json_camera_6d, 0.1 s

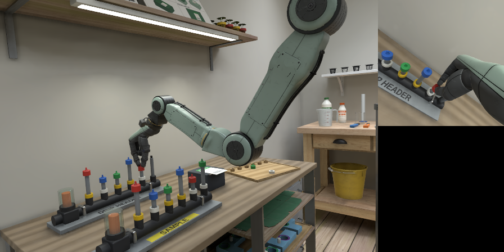R -193 146 1097, 3 99 12, -77 -5 63, 0, tips 19 43 149, 21 69 151, 8 53 89, -14 48 79. Base. Camera 378, -6 -99 -10
{"arm": {"position": [-0.193, 0.146, 1.097], "rotation": [-0.636, 0.114, -0.763, -0.771, -0.052, 0.635], "gripper": 0.000, "thumb": [0.019, 0.043, 0.149], "index": [0.021, 0.069, 0.151], "middle": [0.008, 0.053, 0.089], "ring": [-0.014, 0.048, 0.079]}, "base": [0.000, 0.000, 0.000]}

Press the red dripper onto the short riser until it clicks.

{"arm": {"position": [-0.191, 0.160, 1.098], "rotation": [-0.636, 0.114, -0.763, -0.771, -0.049, 0.635], "gripper": 0.000, "thumb": [0.020, 0.043, 0.149], "index": [0.021, 0.069, 0.151], "middle": [0.008, 0.053, 0.089], "ring": [-0.014, 0.048, 0.079]}, "base": [0.000, 0.000, 0.000]}
